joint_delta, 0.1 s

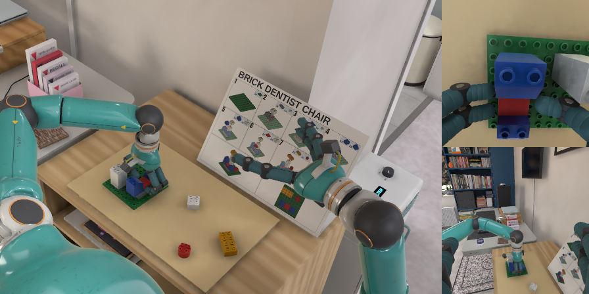R joints 95 49 24 125 100 -86 108, 389 -118 502, 31 95 -7, 95 -31 3, 126, tips 0 -75 146, 12 74 147, -12 74 147. L joints 103 78 -71 106 -90 88 135, 516 279 39, 0 7 -100, 13 99 7, 39, tips 0 28 128, 12 -28 130, -12 -28 130. Torso joints 326. Base. Camera -302 -397 1140, 65 36 -67, 55 -83 9

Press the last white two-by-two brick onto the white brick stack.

R499500500500500500500500t500500500 L507498503499504508485502t500501500i500499500m500499500 B500500500
